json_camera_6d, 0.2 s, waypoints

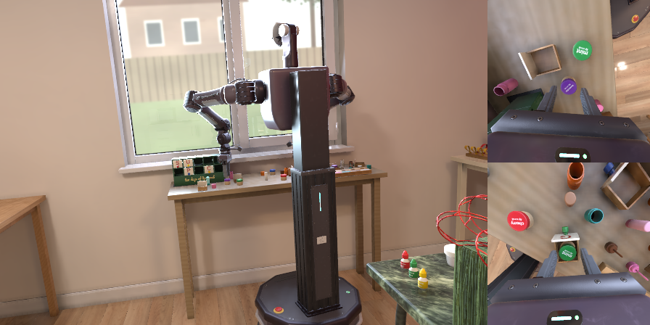R 339 41 2085, 7 98 18, 67 -18 72, 46. L -97 67 2065, 7 98 17, -21 18 -96, 46. Base. Camera 481, -7 -98 -17
{"right": {"position": [0.339, 0.041, 2.085], "rotation": [-0.736, -0.068, 0.674, 0.673, -0.181, 0.717], "gripper": 0.046}, "left": {"position": [-0.097, 0.067, 2.065], "rotation": [0.974, -0.036, -0.222, -0.212, 0.181, -0.960], "gripper": 0.046}, "base": [0.000, 0.000, 0.000]}

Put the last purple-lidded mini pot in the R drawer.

{"right": {"position": [0.336, 0.018, 2.109], "rotation": [-0.650, -0.088, 0.755, 0.756, -0.171, 0.632], "gripper": 0.071}, "left": {"position": [-0.096, 0.084, 2.068], "rotation": [0.975, -0.037, -0.217, -0.207, 0.184, -0.961], "gripper": 0.046}, "base": [0.000, 0.000, -0.001]}
